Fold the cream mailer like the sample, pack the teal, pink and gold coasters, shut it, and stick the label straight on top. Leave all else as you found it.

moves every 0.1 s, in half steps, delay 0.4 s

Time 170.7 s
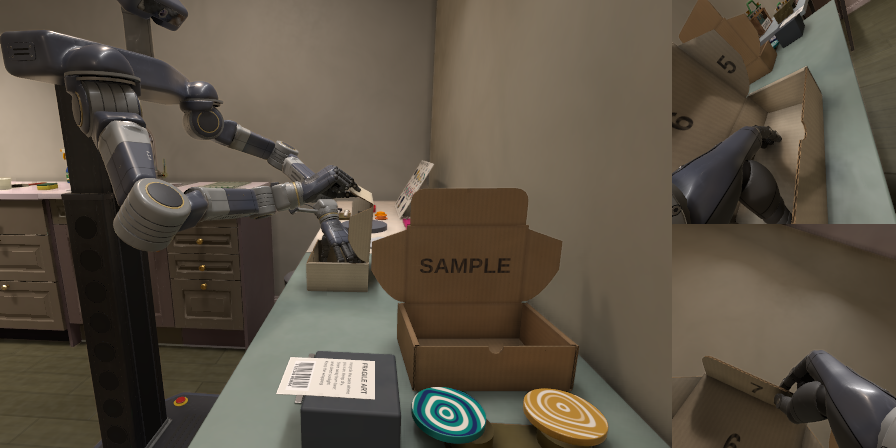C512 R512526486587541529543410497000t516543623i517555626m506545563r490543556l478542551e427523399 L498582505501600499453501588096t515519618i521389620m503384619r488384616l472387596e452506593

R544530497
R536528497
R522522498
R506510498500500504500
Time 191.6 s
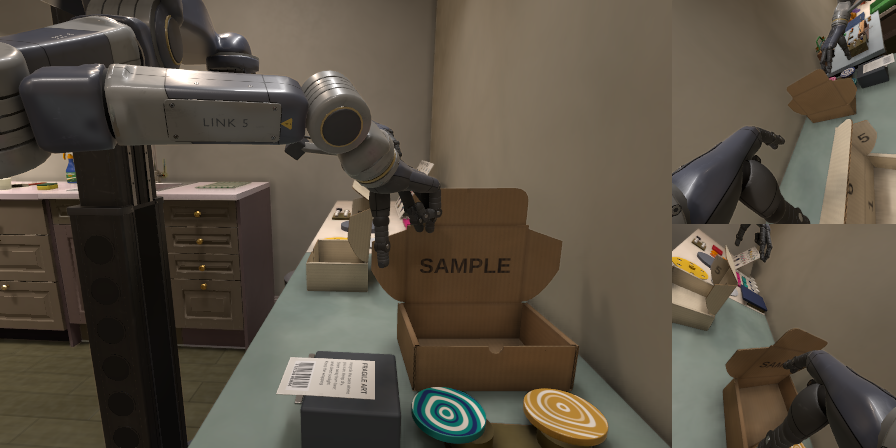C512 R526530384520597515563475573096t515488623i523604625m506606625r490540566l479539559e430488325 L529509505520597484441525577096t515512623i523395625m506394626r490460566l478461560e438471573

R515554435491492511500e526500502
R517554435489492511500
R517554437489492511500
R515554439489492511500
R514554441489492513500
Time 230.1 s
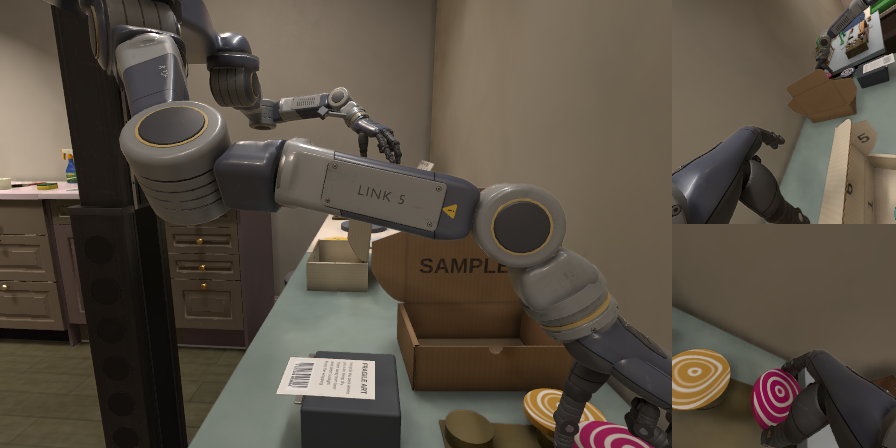C512 R566564323500600500595500468083t515498625i523597627m507596626r490543556l478542551e464497340 L529509505520597484441525577096t515512623i523395625m506394626r490460566l478461560e438471573

Re515458487
Re515460491
Re518464495
Re514476499
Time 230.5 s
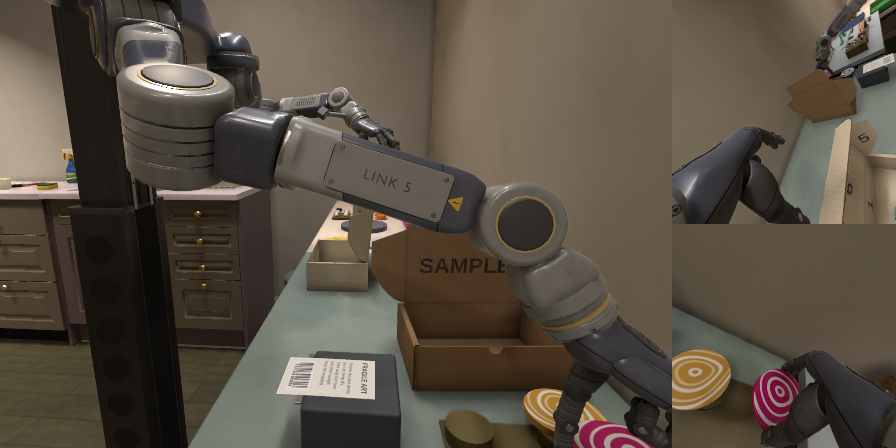C512 R566564323500600500595500468083t515498625i523597627m507596626r490543556l478542551e465491337 L529509505520597484441525577096t515512623i523395625m506394626r490460566l478461560e438471573

Rt501516501i499498500m500487499
hold
hold
hold
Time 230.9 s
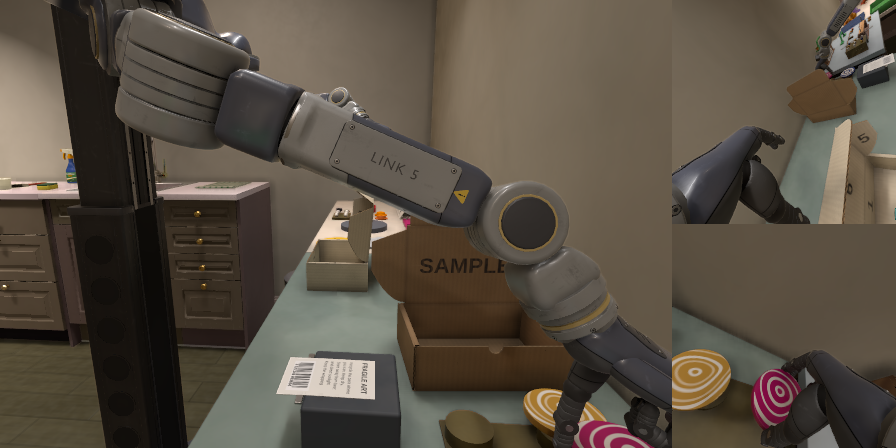C512 R566564323500600500595500468083t515498625i523597627m507596626r490543556l478542551e469481334 L529509505520597484441525577096t515512623i523395625m506394626r490460566l478461560e438471573

hold
hold
hold
Rt500517501m500489500
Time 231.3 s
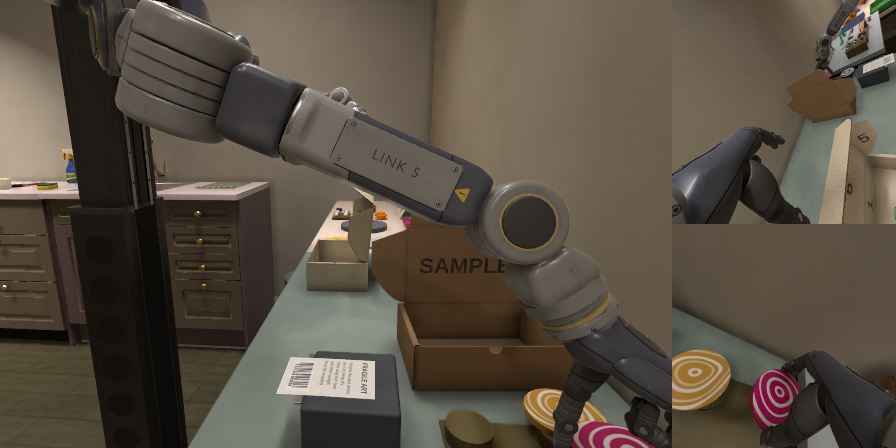C512 R566564323500600500595500468083t516498625i523596627m506595625r490543556l478542551e469481334 L529509505520597484441525577096t515512623i523395625m506394626r490460566l478461560e438471573

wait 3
R494494502
R475476512
R454458527500496500500e459460463
R439462542500490500500e447458460
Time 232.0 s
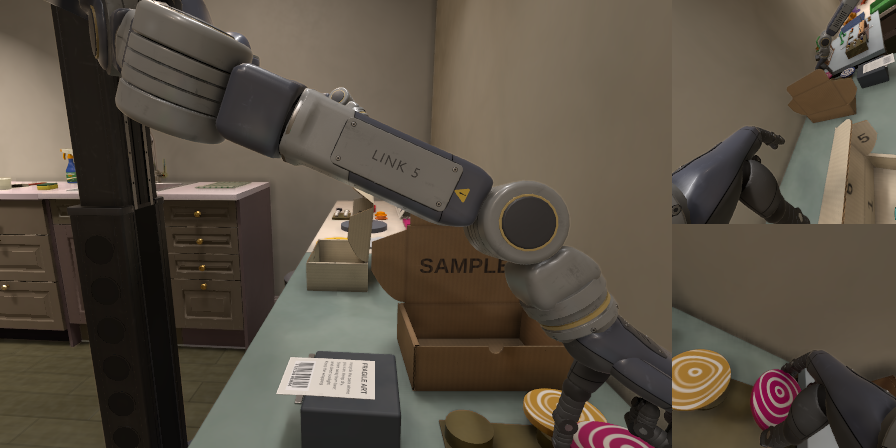C512 R566564323500600500595500468083t516498625i523596627m506595626r490543556l478542551e469481334 L529509505520597484441525577096t515512623i523395625m506394626r490460566l478461560e438471573

R432476555500484500500
R429490565502482500500t499517501i501500500
R429496569502482502500
R426500573500482502500
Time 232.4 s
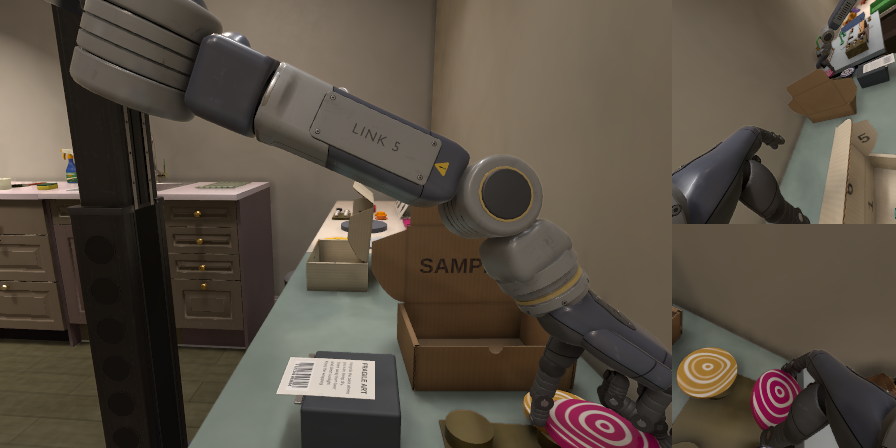C512 R558557328500600499596500471083t516498625i523596627m506595626r490543556l478542551e460475328 L529509505520597484441525577096t515512623i523395625m506394626r490460566l478461560e438471573

R428500573500480500500e453500488
R428500573502480500500e455500491
R428500573502480500500e458508495
R430500575500482502500e462512497
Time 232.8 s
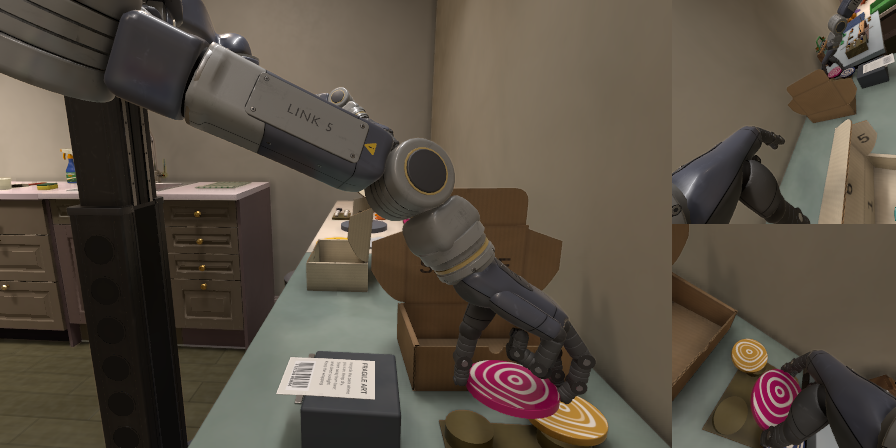C512 R542556343500600499599500484083t515498625i524597627m506595626r490543556l478542551e448474323 L529509505520597484441525577096t515512623i523395625m506394626r490460566l478461560e438471573

R432500575500480502500e466514499
R434500577500480500500e470516502
R434500577500480500500
R434500577502480500500
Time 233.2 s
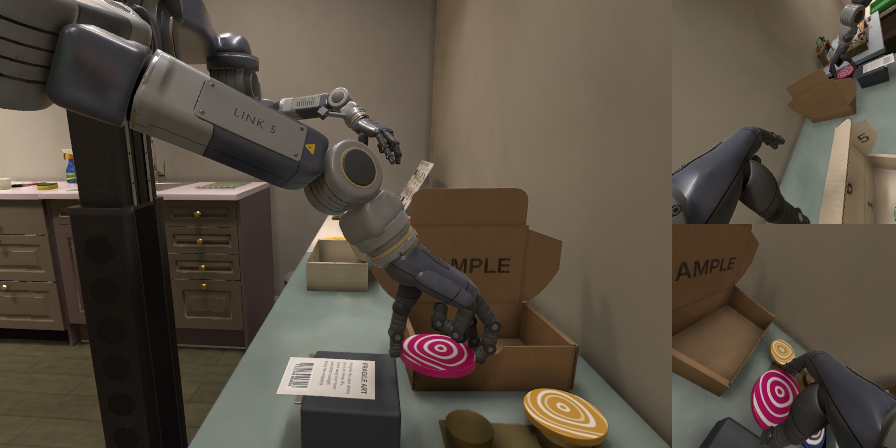C512 R529556357500600500600500497083t515498625i524597627m506595626r490543556l478542551e440475322 L529509505520597484441525577096t515512623i523395625m506394626r490460566l478461560e438471573

R436500577502480502500
R440500582500480502500
R446500584500480500500
R449500586500480500500
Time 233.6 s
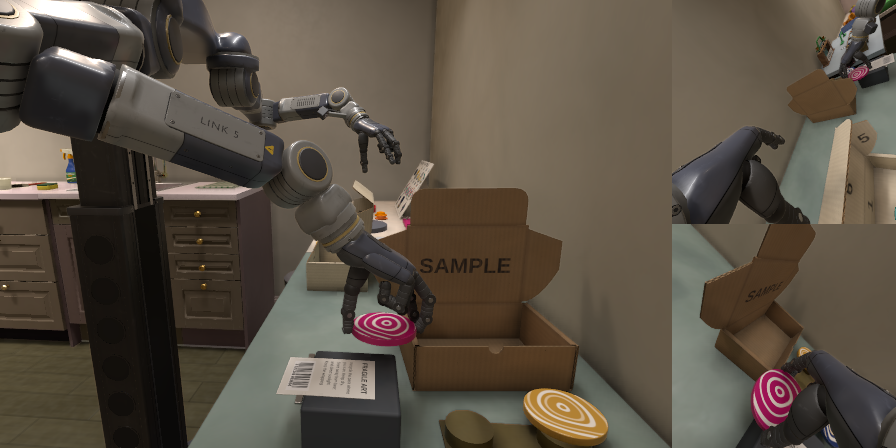C512 R513556376501600500599500514083t515498625i524597627m506595626r490543556l478542551e430480322 L529509505520597484441525577096t515512623i523395625m506394626r490460566l478461560e438471573

R453500587500480500500e521536516
R455500589500478500500
R457500591500478502500t501517501i499499500
R461500593500480502500
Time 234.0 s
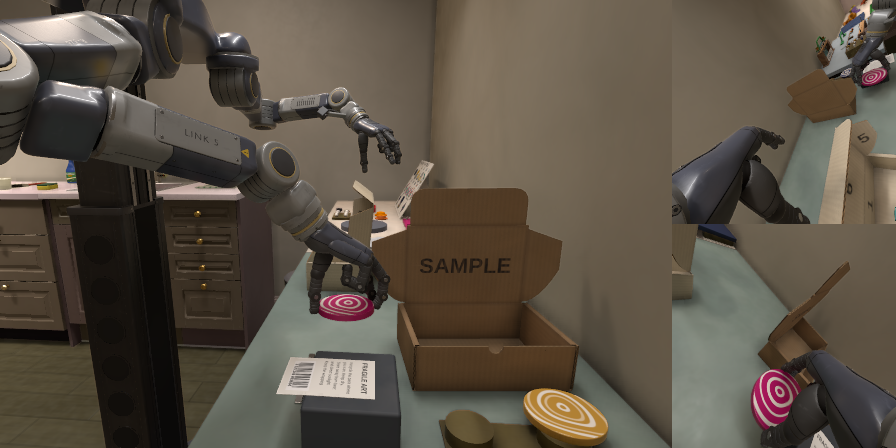C512 R501556394500600500596500529083t515498625i524597627m506595626r490543556l478542551e429488325 L529509505520597484441525577096t515512623i523395625m506394626r490460566l478461560e438471573

R465500594502480500500
R471500594502478500500
R479500595500478500500
R487500597500478500500
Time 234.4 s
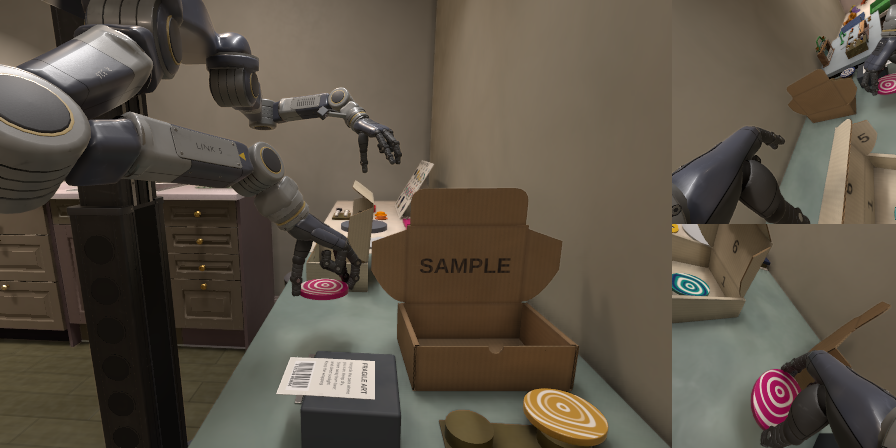C512 R493557411500600499591500542083t515498625i524597627m506595626r490543556l478542551e434494328 L529509505520597484441525577096t515512623i523395625m506394626r490460566l478461560e438471573

R493500600500478500500
R497500600500478500500
R499500598502480498500
R503502596502480498500
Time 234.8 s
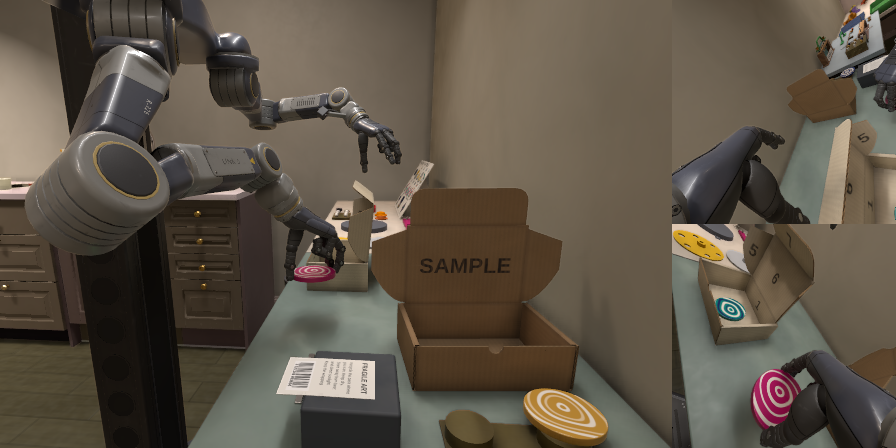C512 R488557435500600500582500557083t515498625i523597627m506595626r490543556l478542551e448510343 L529509505520597484441525577096t515512623i523395625m506394626r490460566l478461560e438471573

R509502595502478498500
R517502594500478500500e542516583
R525504592500480498500e560498579
R531504593502480498500e573482572
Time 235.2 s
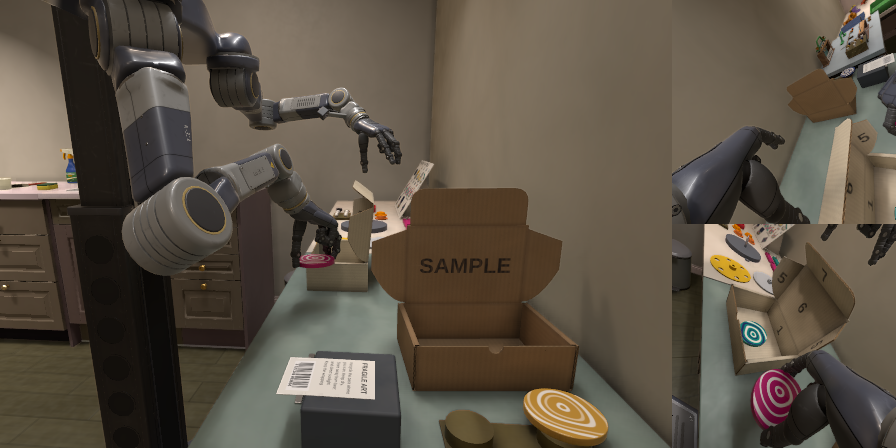C512 R488557454500600500573500568083t515498625i523597627m506595626r490543556l478542551e455519357 L529509505520597484441525577096t515512623i523395625m506394626r490460566l478461560e438471573

R533504593504478498500e575470570
R534510587504480498500e565466567
R532522579502482498500
R527542562
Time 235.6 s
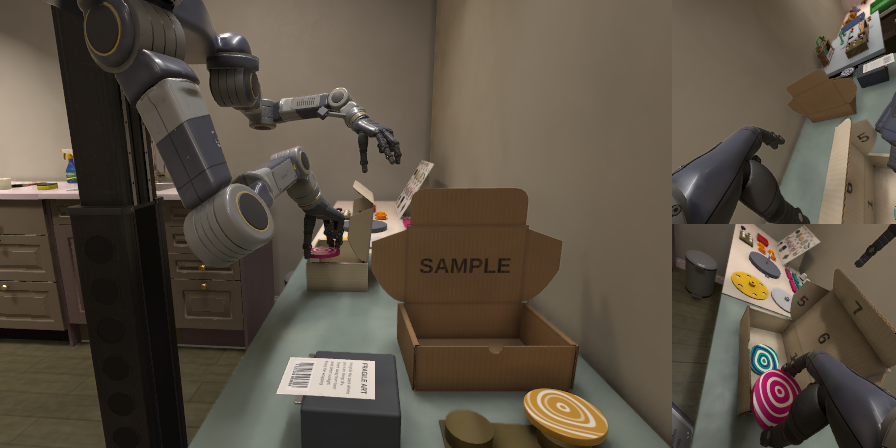C512 R492559477499600499560502580083t515498625i523597627m506595626r490543556l478542551e468521379 L529509505520597484441525577096t515512623i523395625m506394626r490460566l478461560e438471573

R525556546504496498500
R516554525
R508544507
R504538498
